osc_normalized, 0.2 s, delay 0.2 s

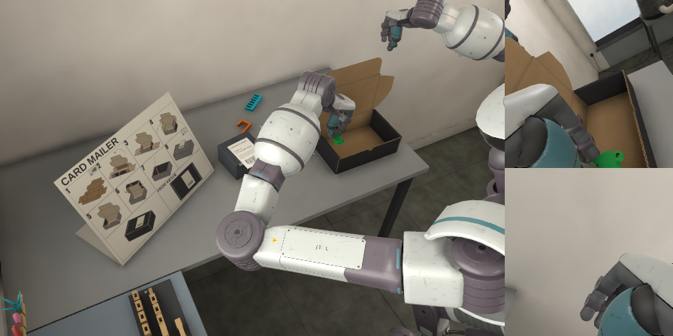R 708 -550 212, 13 -11 -98, 76 -63 17, 24, tips 22 36 153, 30 80 154, 5 81 154. L 612 -110 138, 5 0 -100, 5 100 0, 5, tips 21 -44 153, 29 -69 155, 6 -71 154. Base. Camera 126 790 1081, 45 -48 -75, -73 -68 0

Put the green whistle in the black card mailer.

[0.000, 0.000, 0.000, 0.000, 0.000, 0.000, 0.59, 0.000, 0.000, 0.000, 0.000, 0.000, 0.000, 0.000, 0.000, 0.000, -0.016, -0.088, -0.235, -0.004, -0.006, -0.069, 1.00, 0.000, 0.000, 0.000, 0.000, 0.000, 0.000, 0.000, 0.000, 0.000, 0.000, 0.000, 0.000]
